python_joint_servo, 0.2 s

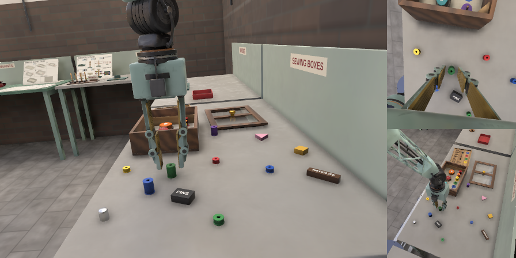R joints 41 32 118 0 30 -41, 522 -433 52, 0 0 -100, -1 -100 0, 43. Torso joints 22. Base. Camera -100 -518 328, 95 3 -31, 0 -100 -9
arm.servo_j([0.722, 0.562, 2.059, -0.001, 0.526, -0.715])
arm.gripper.move(0.043)
torso.move(0.022)
base.move(0.000, 0.000, 0.000)

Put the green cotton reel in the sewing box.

arm.servo_j([0.723, 0.572, 2.066, -0.001, 0.507, -0.716])
